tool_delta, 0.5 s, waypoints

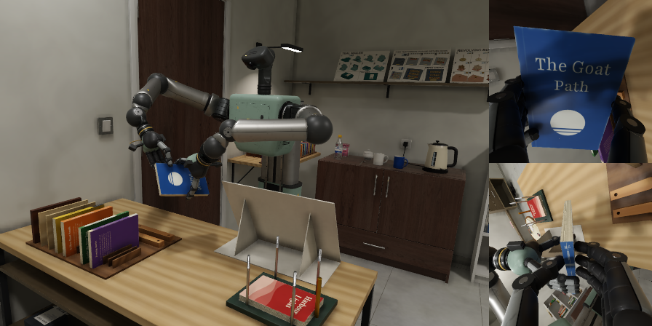R -281 289 1275, 59 73 -34, -51 66 55, 14, tips 0 -17 144, 23 15 146, 0 15 146, -23 15 146. L -212 341 1271, -51 65 56, 29 75 -60, 125, tips 0 71 146, 23 -72 147, 0 -72 147, -23 -72 147. Base. Camera 592, 1 21 98, 100 -4 0

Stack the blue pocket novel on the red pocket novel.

R501502479500501502510t500496500i500504500m500504500r500505500 L502515492499502503486t500468506i500518505m500517505r500519505 B500500500
